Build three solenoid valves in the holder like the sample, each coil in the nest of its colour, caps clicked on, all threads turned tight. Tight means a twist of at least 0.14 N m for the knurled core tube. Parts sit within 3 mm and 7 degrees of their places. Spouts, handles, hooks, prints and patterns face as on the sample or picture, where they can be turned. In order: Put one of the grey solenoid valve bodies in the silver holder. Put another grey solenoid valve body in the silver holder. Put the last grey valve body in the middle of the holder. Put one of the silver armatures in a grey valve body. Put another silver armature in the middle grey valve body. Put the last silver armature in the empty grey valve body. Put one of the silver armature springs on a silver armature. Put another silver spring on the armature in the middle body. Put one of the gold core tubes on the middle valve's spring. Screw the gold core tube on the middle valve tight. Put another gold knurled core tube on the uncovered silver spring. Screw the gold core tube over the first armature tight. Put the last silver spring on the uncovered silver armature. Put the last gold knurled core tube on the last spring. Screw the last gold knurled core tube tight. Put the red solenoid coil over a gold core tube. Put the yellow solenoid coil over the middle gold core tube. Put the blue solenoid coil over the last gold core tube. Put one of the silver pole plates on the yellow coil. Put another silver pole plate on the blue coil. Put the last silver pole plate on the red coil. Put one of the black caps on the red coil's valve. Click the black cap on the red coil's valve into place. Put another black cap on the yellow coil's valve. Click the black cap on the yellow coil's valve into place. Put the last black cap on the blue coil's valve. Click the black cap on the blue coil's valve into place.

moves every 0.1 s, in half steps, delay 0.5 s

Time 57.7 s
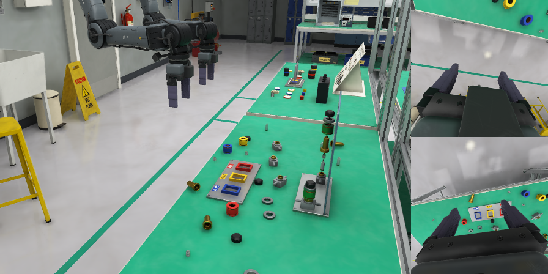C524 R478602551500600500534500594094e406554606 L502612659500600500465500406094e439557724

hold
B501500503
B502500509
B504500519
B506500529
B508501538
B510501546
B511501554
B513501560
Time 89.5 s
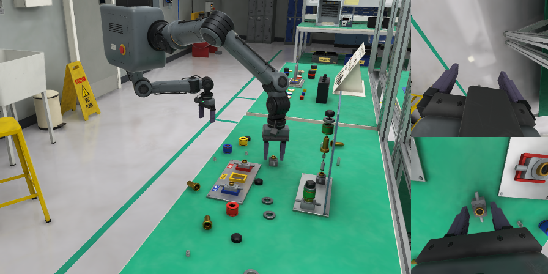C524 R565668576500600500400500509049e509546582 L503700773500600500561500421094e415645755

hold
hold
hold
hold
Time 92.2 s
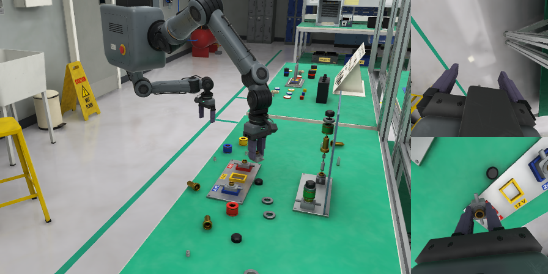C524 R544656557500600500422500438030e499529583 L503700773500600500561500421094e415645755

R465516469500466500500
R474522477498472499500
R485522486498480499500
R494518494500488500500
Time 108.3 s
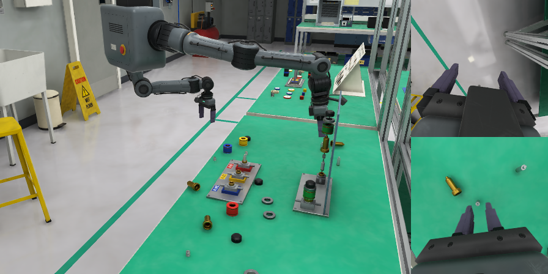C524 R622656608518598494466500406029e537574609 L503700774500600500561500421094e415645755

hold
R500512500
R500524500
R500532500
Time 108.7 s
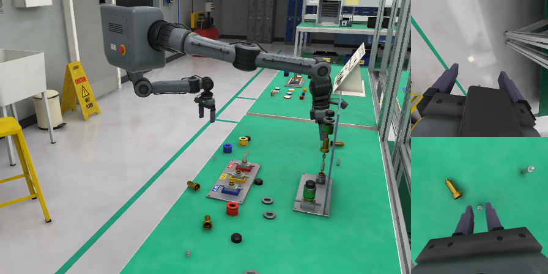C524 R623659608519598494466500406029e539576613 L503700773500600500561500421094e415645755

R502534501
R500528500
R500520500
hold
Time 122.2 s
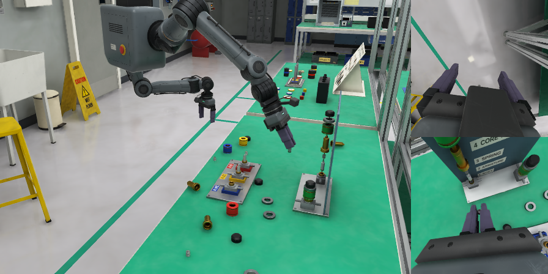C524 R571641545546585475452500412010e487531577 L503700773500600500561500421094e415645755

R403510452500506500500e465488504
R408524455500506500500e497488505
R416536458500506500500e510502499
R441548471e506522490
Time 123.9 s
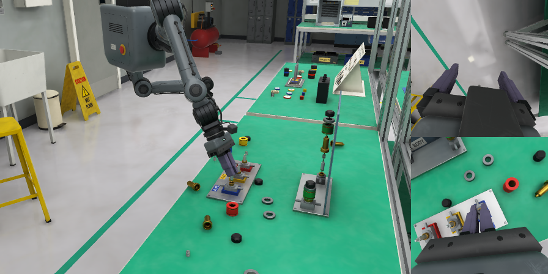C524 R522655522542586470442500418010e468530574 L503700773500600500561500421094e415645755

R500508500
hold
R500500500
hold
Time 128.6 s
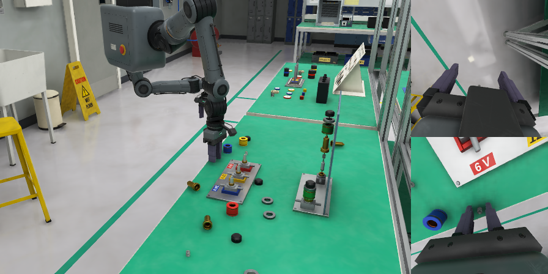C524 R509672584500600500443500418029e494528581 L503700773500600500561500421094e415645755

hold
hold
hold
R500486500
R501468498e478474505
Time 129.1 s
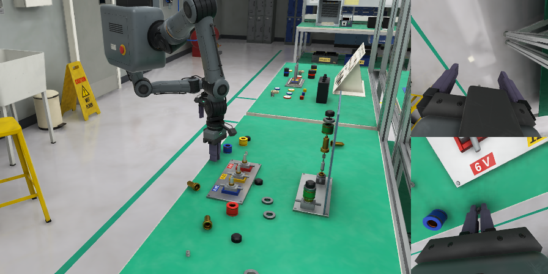C524 R509672585500600500443500418011e494528581 L503700773500600500561500421094e415645755

R506448494
R513432490
R531426477
R548432464
R562452453
R570470447
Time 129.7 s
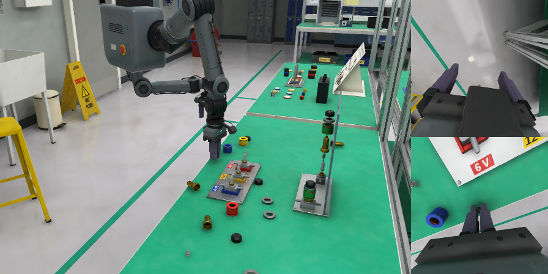C524 R509669584500600500443500418011e492525582 L503700773500600500561500421094e415645755

R574486445
R570498447
R554510458
R537516471
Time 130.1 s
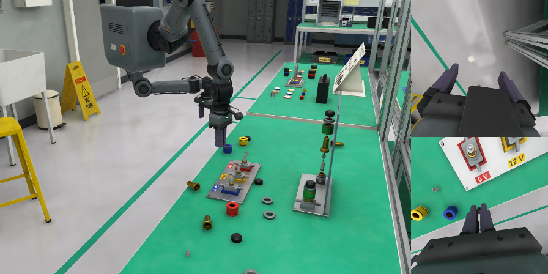C524 R515653579500600500443500418011e486514587 L503700773500600500561500421094e415645755

R518518485
R507514497
hold
R500502500
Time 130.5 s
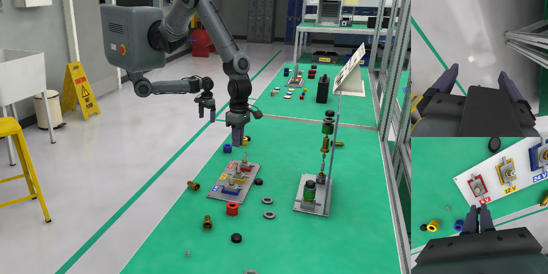C524 R531649567500600500443500418010e491516587 L503700773500600500561500421094e415645755

hold
hold
R499510502
R499518502
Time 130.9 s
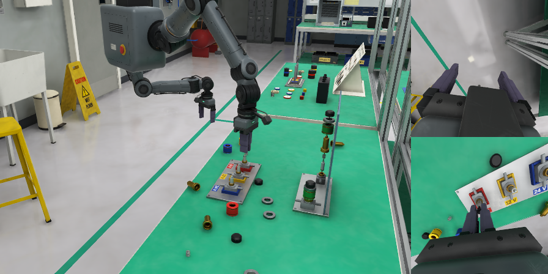C524 R536653563500600500443500418010e495521585 L503700773500600500561500421094e415645755

R500520500
R499516497
R500510500
hold
hold
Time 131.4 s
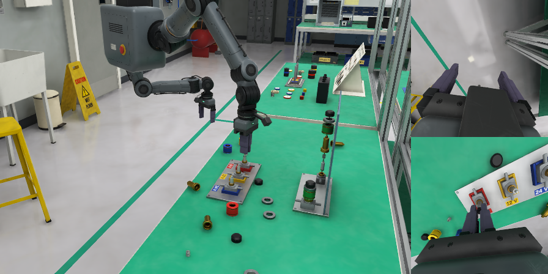C524 R536655564500600500443500418010e496522585 L503700773500600500561500421094e415645755

R500500500
R500500500500500500515
hold
hold
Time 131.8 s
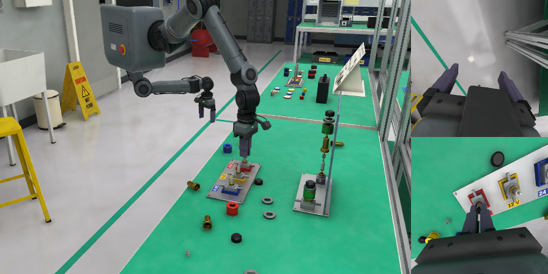C524 R536657564500600500443500418010e497524584 L503700773500600500561500421094e415645755

hold
hold
hold
hold
hold
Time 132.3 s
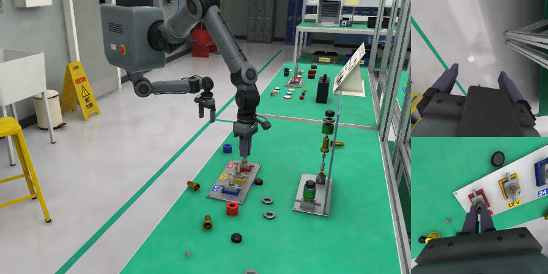C524 R536657564500600500443500418019e497524584 L503700773500600500561500421094e415645755

R500482500
R501466506500500500504
R506466536
R510476572
R515490594e499490506
R517506602
R517524602
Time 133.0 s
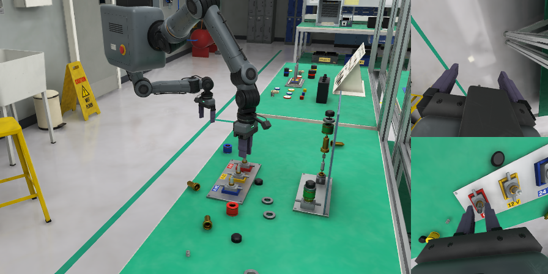C524 R536656564500600500443500418025e496523585 L503700773500600500561500421094e415645755

R514542591
R509552562
R503554533
R502540513
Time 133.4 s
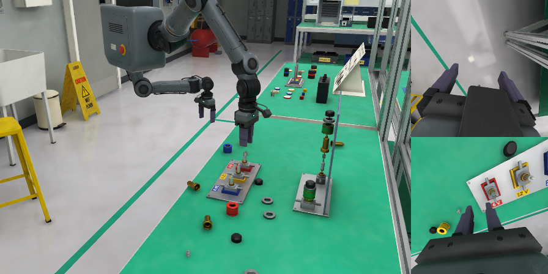C524 R538650577500600500443500418029e495518587 L503700773500600500561500421094e415645755

R501522503
R501508498
hold
hold
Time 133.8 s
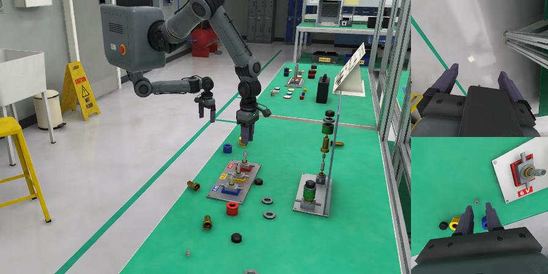C524 R541659596500600500443500418029e501525586 L503700774500600500561500421094e415645755

R500510500
R500520500
R500526500
R500528500
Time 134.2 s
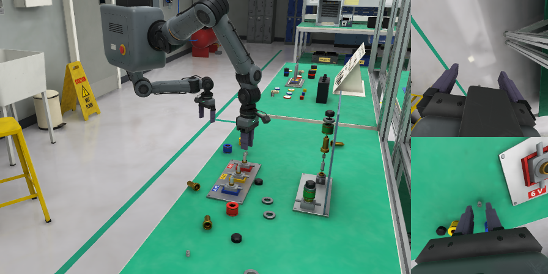C524 R542664598500600500443500418029e504530585 L503700773500600500561500421094e415645755

R500524500
R500516500
R500508500
hold
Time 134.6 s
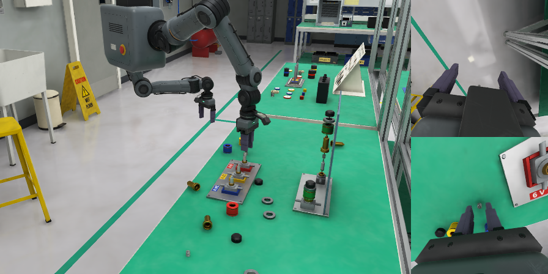C524 R542667597500600500443500418029e505532585 L503700773500600500561500421094e415645755

hold
R500500500500500500470
hold
hold
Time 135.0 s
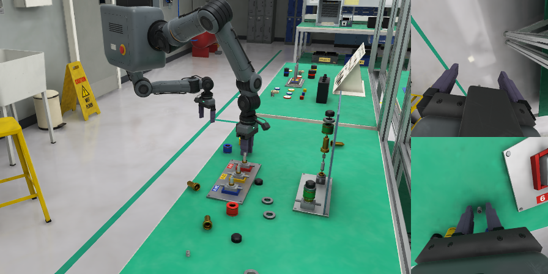C524 R542672597500600500443500418029e508536584 L503700773500600500561500421094e415645755

hold
hold
hold
hold
hold
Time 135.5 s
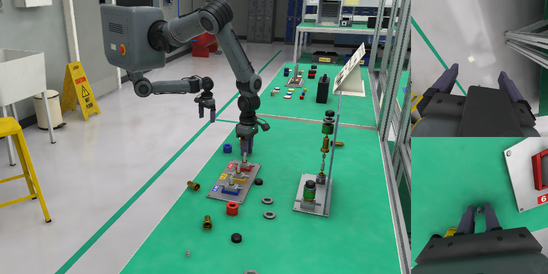C524 R542672597500600500443500418018e508536584 L503700773500600500561500421094e415645755

R500482500
R499462497
R498440485
R494424468
R486426442
R479440419
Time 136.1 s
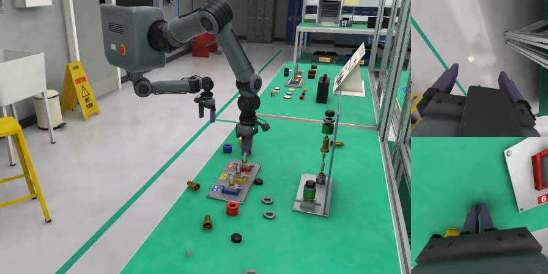C524 R542672597500600500443500418011e508536584 L503700773500600500561500421094e415645755

R478460406
R477476399
R477488396
R475496395
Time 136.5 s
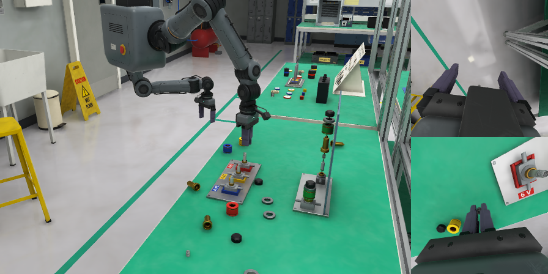C524 R541658592501600500443500418011e502525586 L503700773500600500561500421094e415645755

R475500395
R476504398
R480510417
R486514439
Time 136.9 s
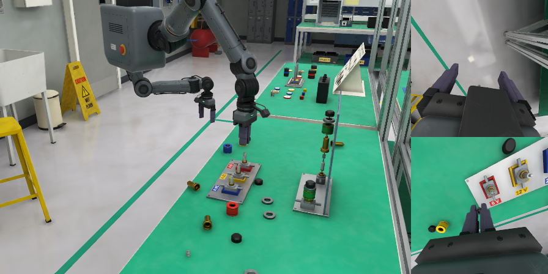C524 R535650571500600500443500418011e494517587 L503700773500600500561500421094e415645755

R492516467
R497514489
R501508498
hold
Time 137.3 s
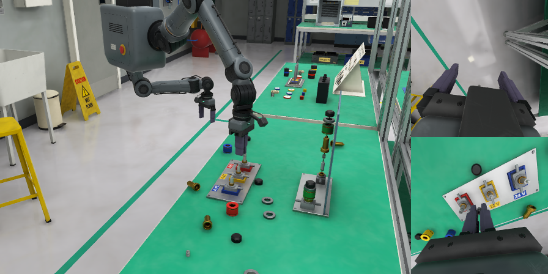C524 R530650549500600500443500418011e493520585 L503700773500600500561500421094e415645755

R500500500
hold
hold
hold
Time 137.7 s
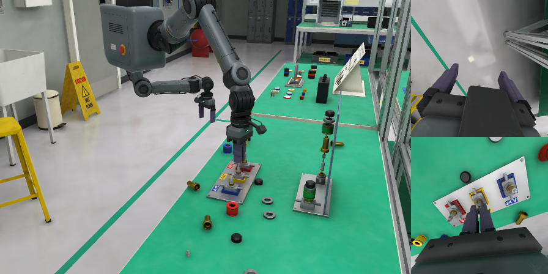C524 R528653543500600500443500418011e494525583 L503700773500600500561500421094e415645755

R500510500
R500518500e498514492
R499520502
R500516500
R500510500
hold
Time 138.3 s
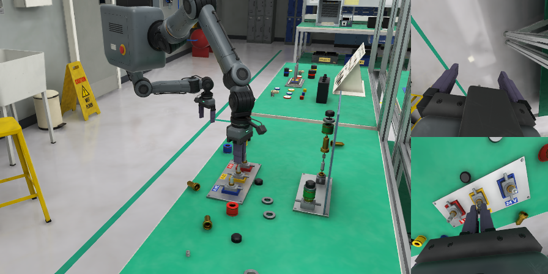C524 R529653543500600500443500418011e494525583 L503700773500600500561500421094e415645755

hold
R500500500500500500515
hold
hold
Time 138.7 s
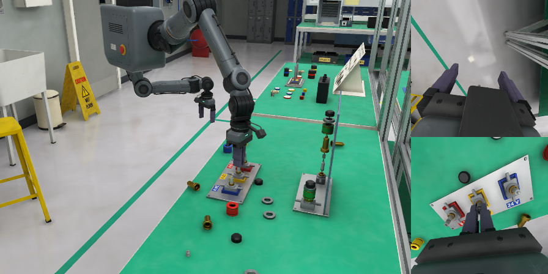C524 R528657543500600500443500418011e494528581 L503700773500600500561500421094e415645755

hold
hold
hold
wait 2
R500484500
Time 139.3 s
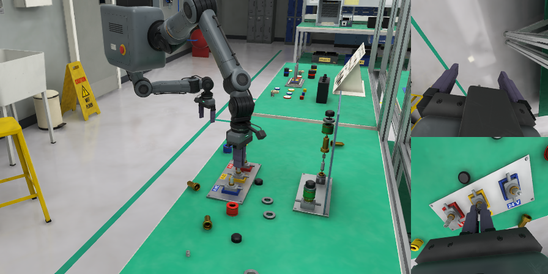C524 R528657543500600500443500418014e495528581 L503700773500600500561500421094e415645755

R505468503500500500513
R529466518498496496500
R557474537494490491500
R576486552493486489500
R586494555494486487500
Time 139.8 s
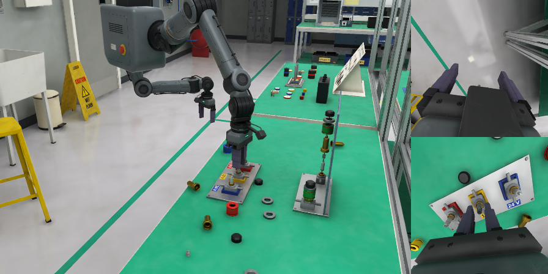C524 R528657543500600500443500418026e495528581 L503700773500600500561500421094e415645755

R588498556494486487500
R588500556493486489500
R589500557494486487500
R589500557494486487500
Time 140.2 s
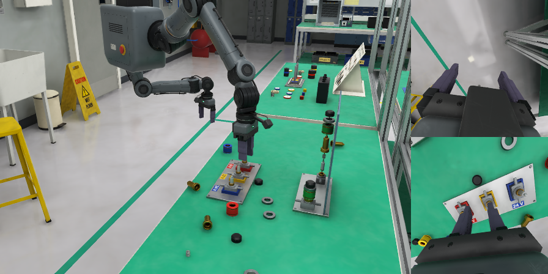C524 R537651548505600497447500415039e494523584 L503700773500600500561500421094e415645755

R589500557494486487500
R588500559495486485500
R586500558495486485500
R588500556495486485500
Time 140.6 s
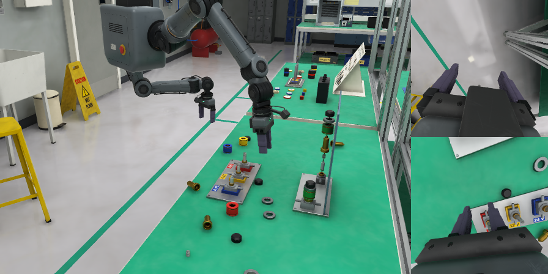C524 R556650561514599493456500410039e499523586 L503700773500600500561500421094e415645755

R589500557495486485500
R589500557495486485500
R589500557498486485500
R588500556498486485500
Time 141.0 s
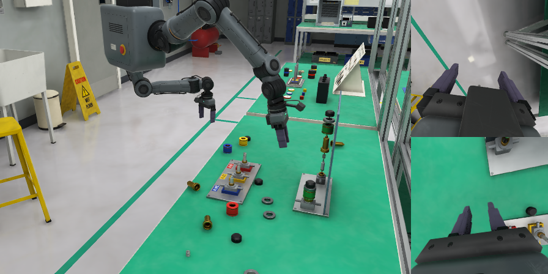C524 R576650574526596491466500406039e505528587 L503700773500600500561500421094e415645755

R588500556497486486500
R588500559498486485500
R588500559498486485500
R589498557498486485500
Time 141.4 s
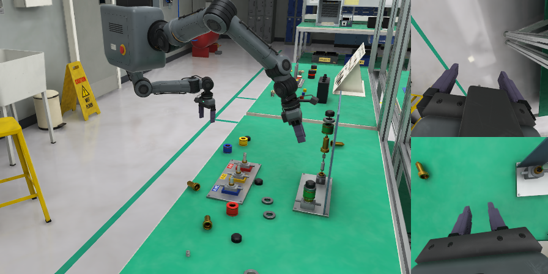C524 R596650586537593491477500403039e512536587 L503700773500600500561500421094e415645755

R588500556498486485500
R588502556501486484500e526618530
R586512555501486484500e532604548
R583518556501486484500e532588559
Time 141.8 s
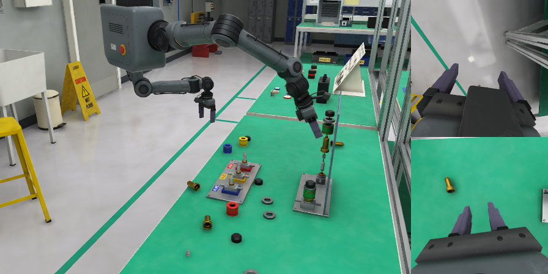C524 R616650599548588494488500401039e518549588 L503700773500600500561500421094e415645755

R559534541498488487500e527560552
R537540523499492490500e515540537
R516530508500496493500e502524515
R504518500e500508504
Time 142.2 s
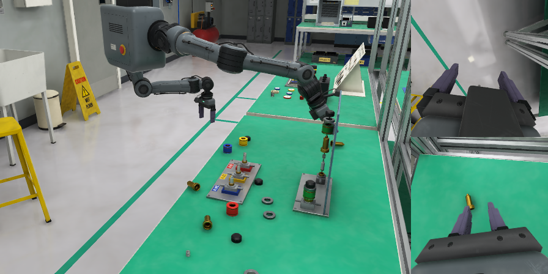C524 R635651611557582499498501400039e524574592 L503700773500600500561500421094e415645755

R501508498499498497500
hold
R501500498500500500500
hold
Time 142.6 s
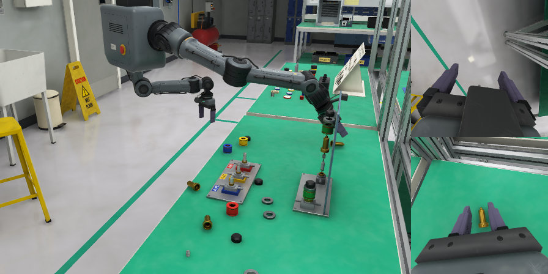C524 R646658619563577504506500400039e529588603 L503700774500600500561500421094e415645755

hold
R499512502
R499526502
R499536502
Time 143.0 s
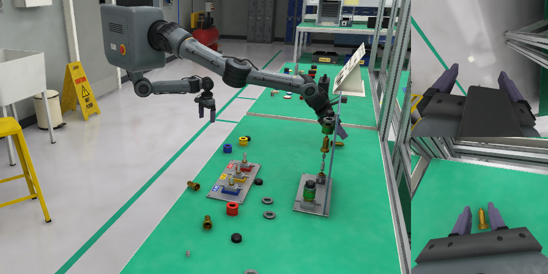C524 R646660619564576504507500400039e529589604 L503700773500600500561500421094e415645755

R500538500
R500532500
R501522498
hold
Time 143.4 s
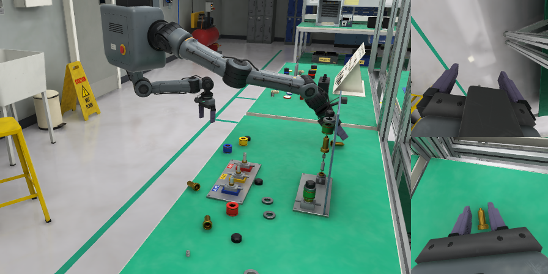C524 R646662619564577504507500400039e530590604 L503700773500600500561500421094e415645755

R500502500
hold
R500500500500500500461
hold
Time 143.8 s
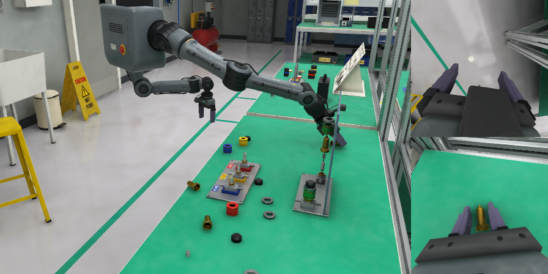C524 R646669619564577504507500400039e530594607 L503700773500600500561500421094e415645755

hold
hold
hold
hold
hold
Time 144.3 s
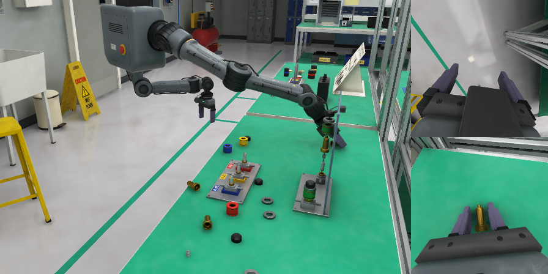C524 R646670619564576504507500400039e530594608 L503700773500600500561500421094e415645755

hold
R497484498500502500500
R485472493500506500500
R459472479500516500500
R428482468500524500500
R410490463500528500500
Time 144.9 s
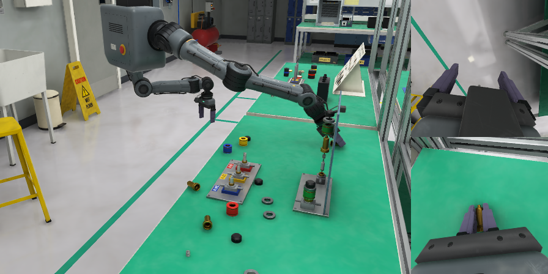C524 R646670619564577504507500400018e530594608 L503700773500600500561500421094e415645755

R404496465500530500500
R403500466502532501500
R402502465502532501500
R402502461500532500500
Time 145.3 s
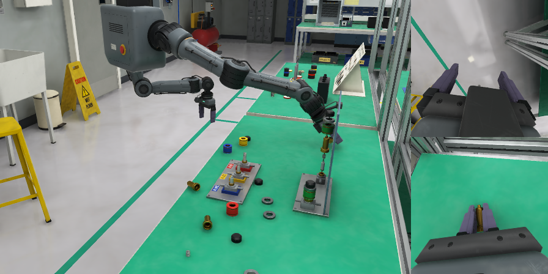C524 R640665616565576499498500400018e527590601 L504700774500600500561500421094e415645755

R401500458499532502500
R401500458499532502500
R403500459500532500500
R403500459500532500500
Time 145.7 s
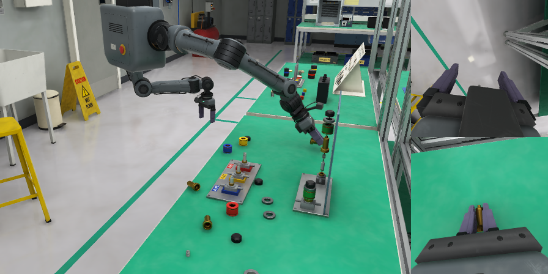C524 R619664608563576484475500403018e521569589 L503700773500600500561500421094e415645755

R402500456500532500500
R403500459500534500500
R405500460500534500500
R405500460499532502500
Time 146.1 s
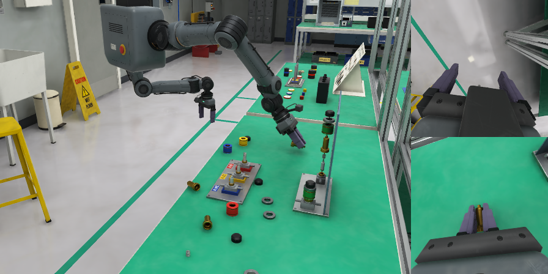C524 R597664600557576470453500412018e522551591 L503700773500600500561500421094e415645755

R408504462499530502500
R425510470500526500500
R446514476500520500500
R471516487500512500500
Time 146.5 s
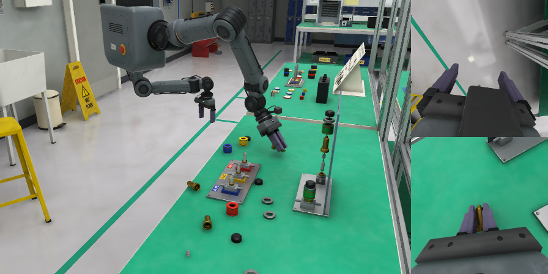C524 R575664592548576457433501426018e521543592 L503700773500600500561500421094e415645755

R490516496
R498514499
R502512501
R502508501
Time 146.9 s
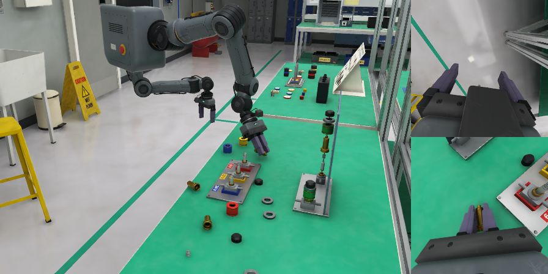C524 R557666584538576448419500441018e520541592 L503700773500600500561500421094e415645755

hold
hold
R500500500500500500520
hold
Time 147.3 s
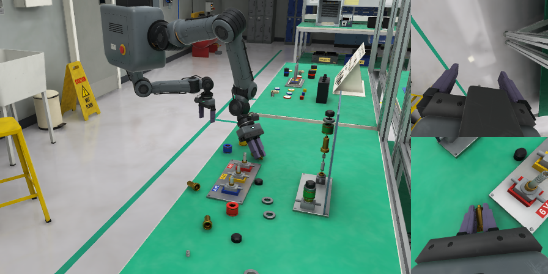C524 R554669583536576447417500444018e520544591 L503700773500600500561500421094e415645755

hold
hold
hold
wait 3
R500484500
